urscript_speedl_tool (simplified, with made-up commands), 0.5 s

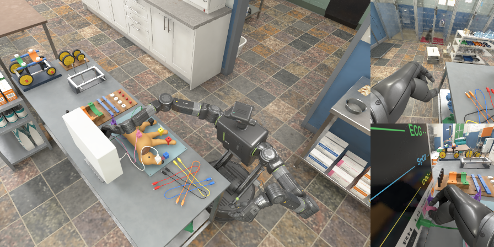R -470 1306 957, -55 72 -41, -67 -9 74, 0, tips 10 37 123, 16 58 125, 7 45 62, -10 43 56, -22 42 51. L 279 1194 472, -59 75 30, 46 1 89, 9, tips 15 -30 124, 15 -64 125, 6 -43 74, -10 -40 66, -22 -39 60. Base. Camera 1446, 3 76 65, 100 -5 0

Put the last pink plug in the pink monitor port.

right: speedl(in_tool([0.000, 0.000, 0.006, 0.00, 0.00, 0.00]), a=5)
right: rq_move(255)
right: set_thumb([-0.001, 0.000, 0.001])
right: set_index([0.000, 0.000, 0.000])
right: set_middle([0.000, 0.000, 0.000])
right: set_ring([0.000, 0.000, 0.000])
right: set_little([0.000, 0.000, 0.000])
left: speedl(in_tool([0.000, 0.000, 0.000, 0.00, 0.00, 0.00]), a=5)
left: rq_move(229)
left: set_thumb([0.000, 0.000, 0.000])
left: set_index([0.000, 0.000, 0.000])
left: set_middle([0.000, 0.000, 0.000])
left: set_ring([0.000, 0.000, 0.000])
left: set_little([0.000, 0.000, 0.000])
set_base([0.000, 0.000, 0.000])
